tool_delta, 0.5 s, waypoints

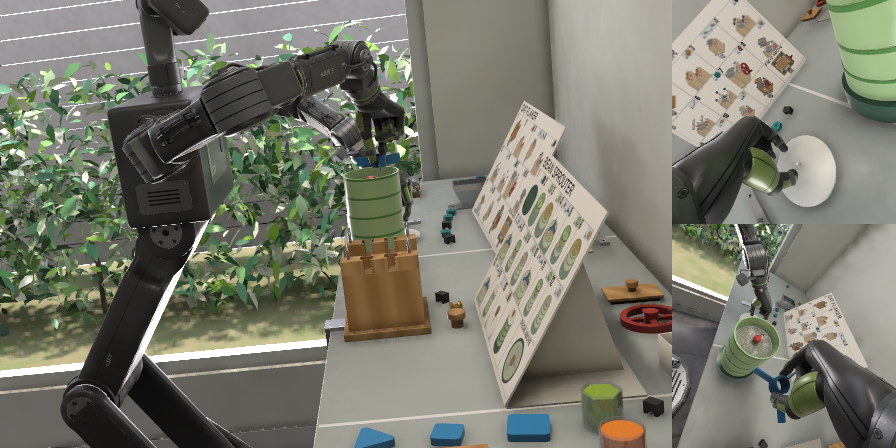R 41 317 1658, -1 100 -1, 47 1 88, 14, tips 15 26 124, 15 66 126, 6 44 66, -10 42 59, -21 41 54. L 75 526 1979, -1 100 0, -92 -1 39, 17, tips 15 -25 125, 15 -69 126, 7 -43 74, -10 -41 66, -21 -39 59. Base. Camera 583, -3 26 97, 99 13 0

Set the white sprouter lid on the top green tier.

R563588516499500509486t500508498i501492498m500500498r500500499l500500499 L499501500500500500501t501500500i500500500m500500500r500500499l500500500 B500500500
